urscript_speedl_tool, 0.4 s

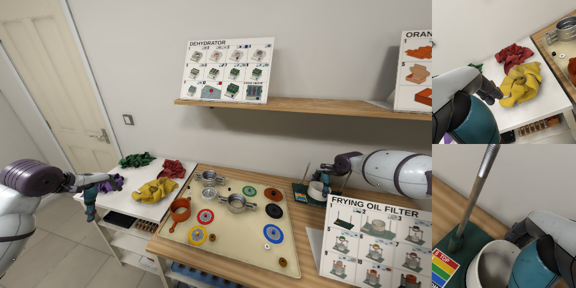R 597 608 614, -3 99 -16, 22 16 96, 96, tips 22 0 153, 33 117 155, 9 116 154. L -443 472 404, 0 100 0, -7 0 -100, 119, tips 21 14 152, 30 -130 154, 6 -130 154. Base. Camera 684, 0 47 88, 100 0 0

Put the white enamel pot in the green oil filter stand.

speedl(in_tool([0.001, 0.008, 0.001, -0.09, 0.00, 0.00]), a=5) # right
rq_move(81) # right
set_thumb([0.000, 0.000, 0.000]) # right
set_index([0.000, 0.000, 0.000]) # right
set_middle([0.000, 0.000, 0.000]) # right
speedl(in_tool([0.000, 0.000, 0.000, 0.00, 0.00, 0.00]), a=5) # left
rq_move(0) # left
set_thumb([0.000, 0.000, 0.000]) # left
set_index([0.000, 0.000, 0.000]) # left
set_middle([0.000, 0.000, 0.000]) # left
set_base([0.000, 0.000, 0.000])
